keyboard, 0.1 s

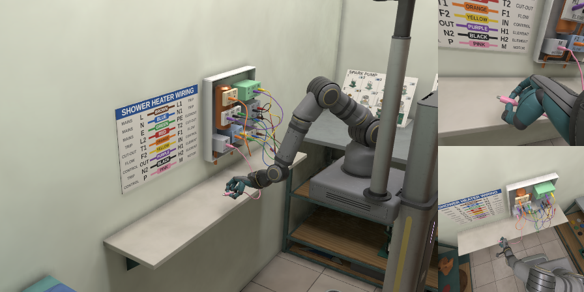R 37 766 1448, -63 75 -19, -41 -12 90, 1, tips 13 29 89, 15 48 91, 5 38 53. Base. Camera 835, 0 37 93, 100 -1 0

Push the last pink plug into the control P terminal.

> d15 r10 w11 i1 e4 x1
